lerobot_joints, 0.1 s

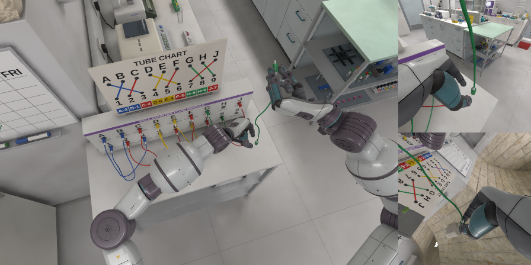R joints 141 66 -63 104 92 -28 -80, 790 -294 1481, 98 0 17, -1 100 5, 0, tips 21 44 153, 24 72 156, 9 55 81. L joints 135 14 -86 83 96 -49 51, 766 -291 1075, -29 -47 -84, -85 53 0, 17, tips 21 -32 153, 23 -84 155, 8 -54 93. Torso joints 300. Base. Camera 427 47 2002, 42 -13 -90, -29 -96 0
{"right_j1.pos": 140.7, "right_j2.pos": 66.2, "right_j3.pos": -63.4, "right_j4.pos": 104.1, "right_j5.pos": 92.0, "right_j6.pos": -28.4, "right_j7.pos": -79.8, "right_grip.pos": 0, "right_thumb_x.pos": 21.2, "right_thumb_y.pos": 43.5, "right_thumb_z.pos": 152.8, "right_index_x.pos": 23.9, "right_index_y.pos": 72.3, "right_index_z.pos": 155.8, "right_middle_x.pos": 8.7, "right_middle_y.pos": 54.8, "right_middle_z.pos": 81.3, "left_j1.pos": 134.9, "left_j2.pos": 13.6, "left_j3.pos": -86.2, "left_j4.pos": 83.3, "left_j5.pos": 95.8, "left_j6.pos": -48.9, "left_j7.pos": 51.2, "left_grip.pos": 14, "left_thumb_x.pos": 21.0, "left_thumb_y.pos": -32.1, "left_thumb_z.pos": 153.2, "left_index_x.pos": 22.6, "left_index_y.pos": -84.0, "left_index_z.pos": 155.0, "left_middle_x.pos": 8.4, "left_middle_y.pos": -54.1, "left_middle_z.pos": 92.8, "t1.pos": 300.4, "forward.pos": 0.0, "left.pos": 0.0, "turn_left.pos": 0.0}

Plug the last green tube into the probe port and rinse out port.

{"right_j1.pos": 140.2, "right_j2.pos": 66.4, "right_j3.pos": -63.7, "right_j4.pos": 104.4, "right_j5.pos": 91.7, "right_j6.pos": -27.9, "right_j7.pos": -79.6, "right_grip.pos": 0, "right_thumb_x.pos": 22.3, "right_thumb_y.pos": 50.7, "right_thumb_z.pos": 150.8, "right_index_x.pos": 25.0, "right_index_y.pos": 64.9, "right_index_z.pos": 153.6, "right_middle_x.pos": 8.7, "right_middle_y.pos": 55.3, "right_middle_z.pos": 80.9, "left_j1.pos": 136.5, "left_j2.pos": 10.9, "left_j3.pos": -87.2, "left_j4.pos": 79.4, "left_j5.pos": 98.8, "left_j6.pos": -54.6, "left_j7.pos": 49.1, "left_grip.pos": 14, "left_thumb_x.pos": 21.1, "left_thumb_y.pos": -32.0, "left_thumb_z.pos": 153.2, "left_index_x.pos": 22.4, "left_index_y.pos": -84.2, "left_index_z.pos": 155.0, "left_middle_x.pos": 8.3, "left_middle_y.pos": -54.1, "left_middle_z.pos": 92.4, "t1.pos": 305.3, "forward.pos": -0.2, "left.pos": 0.0, "turn_left.pos": 0.0}
